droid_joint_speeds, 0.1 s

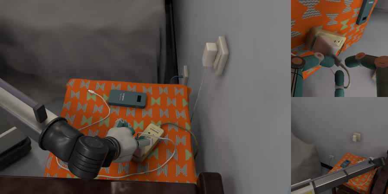R joints -12 219 228 51 -90 -88, 879 368 661, -16 76 -63, -9 62 78, 23, tips 0 -19 133, 17 10 132, -17 9 132. Torso joints 335. Camera 1221 9 1382, -45 50 -74, 69 72 6

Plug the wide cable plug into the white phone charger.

[-0.01, 0.001, 0.001, 0.00, 0.01, 0.01, 0.84, 0.000, 0.000, 0.000, 0.000, 0.000, 0.000, 0.000, 0.000, 0.000, 0.000]
